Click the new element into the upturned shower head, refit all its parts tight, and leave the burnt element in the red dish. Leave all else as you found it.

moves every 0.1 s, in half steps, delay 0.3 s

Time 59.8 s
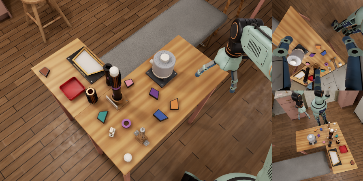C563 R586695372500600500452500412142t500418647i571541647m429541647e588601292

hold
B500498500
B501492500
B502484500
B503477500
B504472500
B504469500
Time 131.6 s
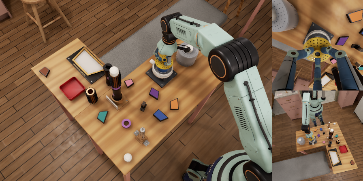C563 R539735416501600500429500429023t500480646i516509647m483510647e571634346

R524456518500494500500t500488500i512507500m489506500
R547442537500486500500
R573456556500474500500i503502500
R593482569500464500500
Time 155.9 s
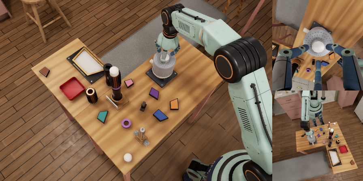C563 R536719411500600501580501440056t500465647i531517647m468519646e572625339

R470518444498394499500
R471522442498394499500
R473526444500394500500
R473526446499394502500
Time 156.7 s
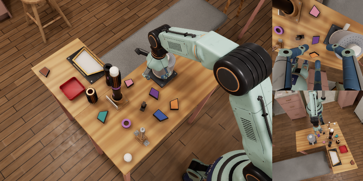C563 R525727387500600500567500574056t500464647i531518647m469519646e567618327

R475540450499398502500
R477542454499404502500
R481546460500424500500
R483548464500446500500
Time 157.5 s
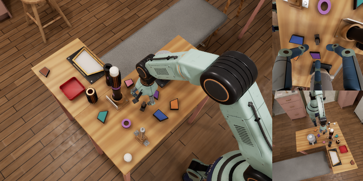C563 R515745368500600500446500584056t500464647i531518647m469519646e558622324

R500500500500500500500
hold
R500502500t500506500i495497500m504497500
R500508500500498500500t500503499i496498499m503498499
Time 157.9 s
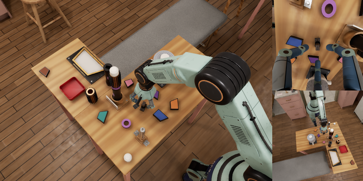C563 R515748367500600500444500583056t500464647i531518647m469519646e557623325

R500516500500496500500t500513496i483491494m516490495
R500524500500496500500t500505500i496498500m503498500
R501528498500496500500t500502501i498499501m501499501
R501526498t500500502i502501503m500500503
R500522500t500504499i495497499m505497499
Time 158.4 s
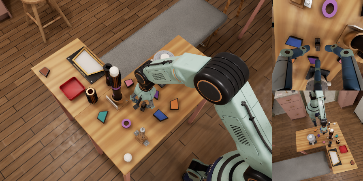C563 R515751367500600500442500581033t500474644i520512644m479512644e556625326

R500514500t500517493i479488489m521488489
R500508500t500505499i493496498m507496498
Rt500511496i486492493m514492493
Rt500492504i512507505m489507506
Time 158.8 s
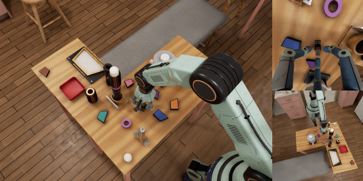C563 R515756367500600500441500581031t500475645i520511645m480512645e554628328

Rt500490504i514508506m487508506
Rt500489504i516509506m485509506
Rt500497501i505503502m495502501
Rt500506499i495497499m506496499
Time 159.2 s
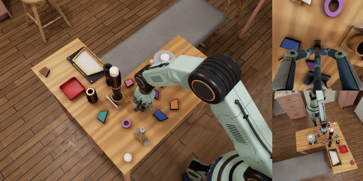C563 R515756367500600500441500581021t500480645i515509644m485509644e554628328

Rt500507499m507496499
Rt500506500i494496499m506497499
Rt500505500i495497500m505497500
Rt500505500i496497500m505497500
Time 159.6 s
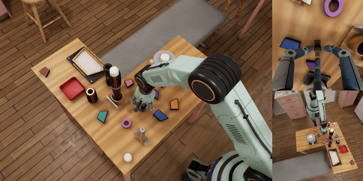C563 R515757367500600500441500581030t500478646i521512647m480511647e554628328

Rt500505500i495497500
Rt500505500i495497500m505497500
Rt500505500i495497500m505497500
Rt500500499i499500500m505497500
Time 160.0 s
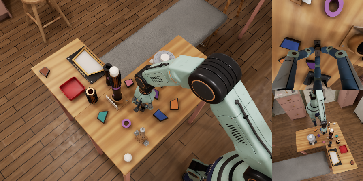C563 R515757367500600500441500581020t500483647i516509647m485509647e554628328

Rt500504498i495497497m504498497
R500502500t500510495i487492493m511494493
Rt500515493i482489489m516491489
R500496500t500511495i485491492m513493493
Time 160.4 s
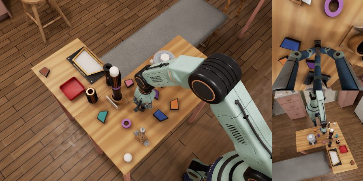C563 R515756367500600500441500581015t500484647i514508648m488507648e554628328

R503478500m512493493
R510456500t500511495i486490491
R536430503
R564410506499498502500
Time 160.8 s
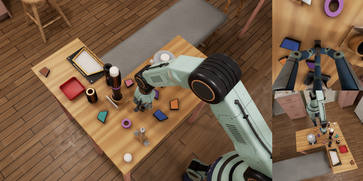C563 R515756367500600500441500581011t500487646i513508647m489506646e555627327

R587408509t500512494i485489490m514493492
R598418510498500499500t500513493i483488489m516492491
R605428511t500515492i481487488m517491489
R610434512
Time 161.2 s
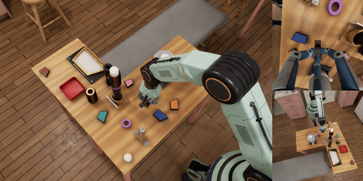C563 R525740368499600500440499580011t500486646i512508647m489506646e567614321

R615440511498500499500
R618444511497500498500
R620452512
R621462513
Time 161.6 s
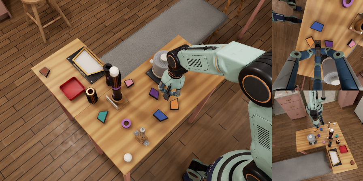C563 R551723370499600499441500580011t500487646i512508647m490506646e582603313

R608480510
R588498507
R552514505
R523522503i482486487m516491490
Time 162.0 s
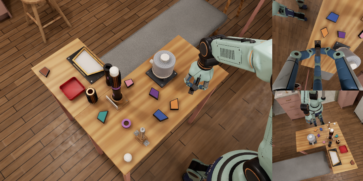C563 R574715373499600499441501580011t500487646i512508647m490506646e592599308

R506516502
R502504501
hold
hold
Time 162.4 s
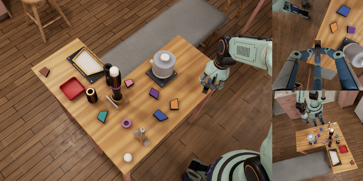C563 R583718373500600498441501580011t500487646i513507647m490506646e593599310

hold
B500502502
B501506506
B501511510
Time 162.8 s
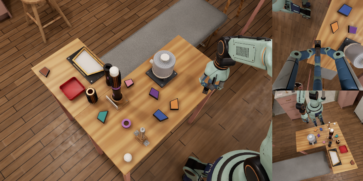C563 R583718373500600498441501580011t500487646i513507647m490506646e593599310

B501516513
B502520517
B502523521
B502526524
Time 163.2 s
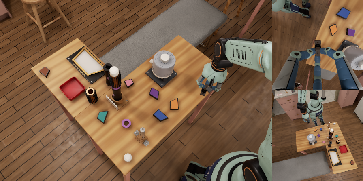C563 R577718368500600498438502578011t500487646i513507647m490506646e590599306

B503529526
B503532529
B503534531
B502535532
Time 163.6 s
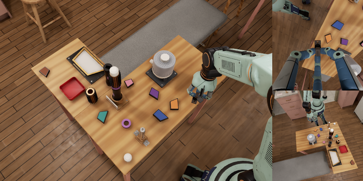C563 R566718358500600498433502574011t500487646i513507647m490506646e582599296

B502536533
Ri482485487 B503538534
B503539534
B503538534
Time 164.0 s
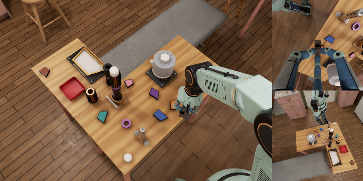C563 R549718339501600498425502566011t500487646i513507647m490506646e573599281

B503536533
B503534532
Rt501515492m515492491 B502532529
B502531527
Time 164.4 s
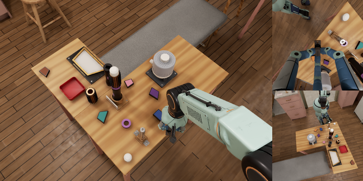C563 R536718321501600499420502559011t500487646i513507647m490506646e564599263

B502528525
B503525523
B502521519
B502516515
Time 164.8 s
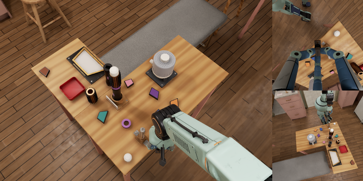C563 R525718302501600499414501552011t500487646i513507647m490506646e558599248

B501512511
B501508508
B500504504
B503503500
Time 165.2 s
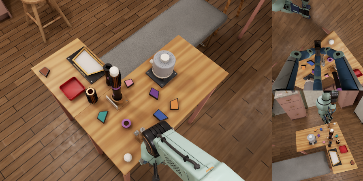C563 R520718293501600499412501548011t500487646i513507647m490506646e556599240

B510506497
B520511496
B529516494
B537521492
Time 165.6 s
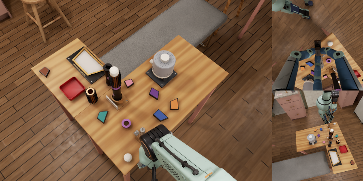C563 R519718292501600498412501548011t500487646i513507647m490506646e554599238

B544525491
B549528490
Rt501516492i482485487m514492492 B554530489
B557532488
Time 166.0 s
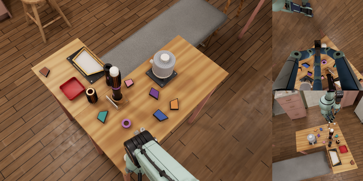C563 R504718285501600498413501550011t500487646i513507647m490506646e538599231

B558532488
B559533487
B557531488
B553529489
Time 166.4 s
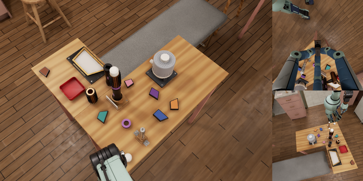C563 R481718276501600498415501553011t500487646i513507647m490506646e513599221

B548527490
B542524491
B535520492
B527515494
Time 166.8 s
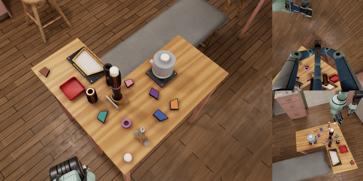C563 R456718267501600498417502556011t500487646i513507647m490506646e489599212

B518510496
Rt501516491m513492492 B510505498
B506500497
B511496492
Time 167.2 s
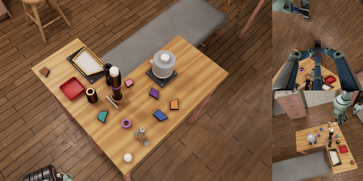C563 R446718264501600499418502557011t500487646i513507647m490506646e476599207

Rt501515491 B523491483
Rt501515491i482484486 B535486475
Rt501515492 B544482468
B551480463
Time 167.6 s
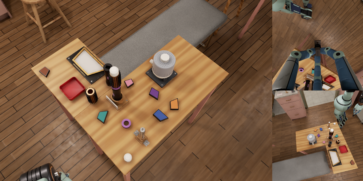C563 R444718268500600499420501560011t500487646i513507647m490506646e471599210

B556477459
B559476457
B559475457
B556476458
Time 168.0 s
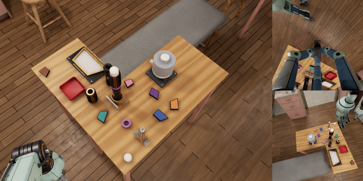C563 R433718288500600498428501569011t500486646i513507646m490506646e455599225

B551479462
B544482467
Rt501516492m513493493 B536486474
B525490481
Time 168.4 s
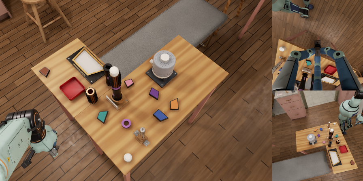C563 R425718308500600498436502577011t500486646i513507646m490506646e439599245

Rt501516492 B514494490
Rt501516492m512493493
Rt501516492
Rt501516492
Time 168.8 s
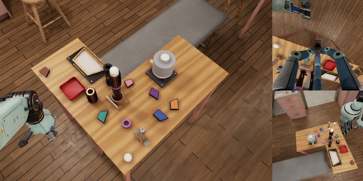C563 R422718320500600498441502580011t500486646i513507646m490506646e432599256

Rt501516492
Rt501516492
Rt501516491
Rt501516491
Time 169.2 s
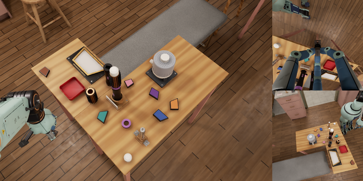C563 R422718319500600498440501580011t500486646i513507646m489506646e432599255

Rt501516491
Rt501516491
Rt501516491
R501500508t501516491
R502500527t501516491
R504504554t501516491
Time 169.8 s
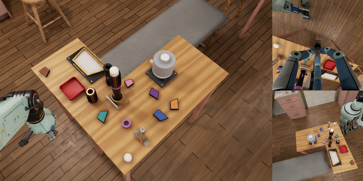C563 R422718319500600498440501580011t500486646i513507646m490506646e432599256

R504508586t501516491
R507512609499500502500t501516491
R508518617t501516491
R509522619t501516491
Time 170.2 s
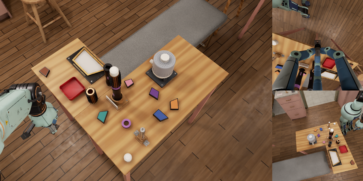C563 R423719334500600498440502580011t500486646i513507646m490506646e432603265

R508526620502500501500t501516491
R506532616502500504500t501516492
R506538616t501516492
R509546613t501516492
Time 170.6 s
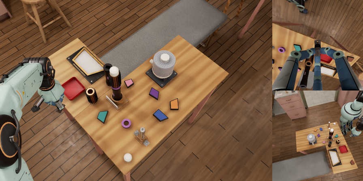C563 R424724359499600496440502580011t500486646i513507646m490506646e432616285

R506558606502500501500t502516491m511493493
R506568590t502516491
R504572566t502516491
R504564541503500502500t502516492
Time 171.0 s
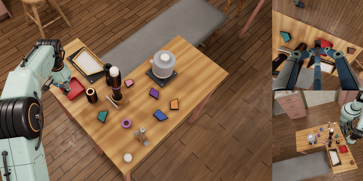C563 R426732381498600496441502580011t500486646i513507646m489506646e434638303

R501548518t502516492m511494494
R499528504t502516492
Rt502516492
Rt502516492
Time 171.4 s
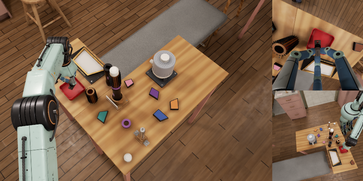C563 R426746391497600496441501580011t500486646i513507646m489506646e435655312

Rt502516491
Rt502516491
R499504502t502516491
R496510502501500498500t502516491
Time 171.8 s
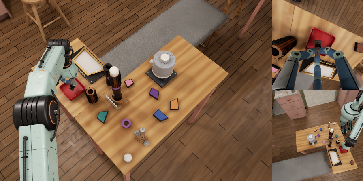C563 R426747391497600497441501580011t500486646i513507646m489506646e435656312

R493518502501500496500t502516491
R493526502502500494500t502516491
R494530501t502516491
R497526500t502516491
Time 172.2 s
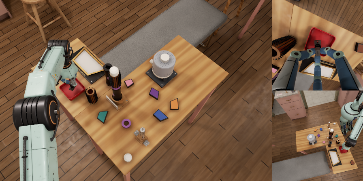C563 R425749391498600497441501580011t500487646i513507646m489506646e434657312

R500520500t502516491m510493494
R500514500t502516491
R500510500t502516491
Rt502516491
